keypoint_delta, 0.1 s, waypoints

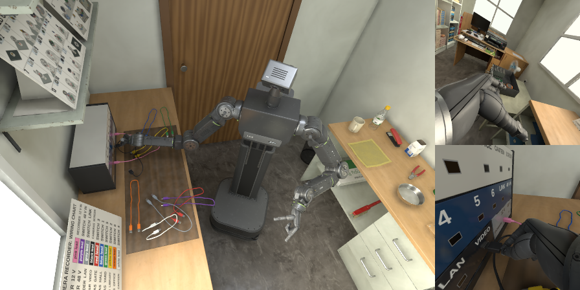R -503 1222 1007, -62 77 -15, -24 -1 97, 0, tips 11 37 104, 14 43 106, 5 37 55, -8 34 50, -18 34 45. L 373 1081 441, -87 37 -34, -40 -11 91, 61, tips 13 11 103, 13 -88 104, 5 -37 62, -8 -34 56, -18 -32 50. Base. Camera 1282, 6 76 65, 100 -8 0

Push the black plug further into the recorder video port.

R495500497500499500500499500t503516494i503483493m500501498r500501498l500501499 L500499499502502499498502507t500500500i500499500m500500500r500500500l500500500 B500500500
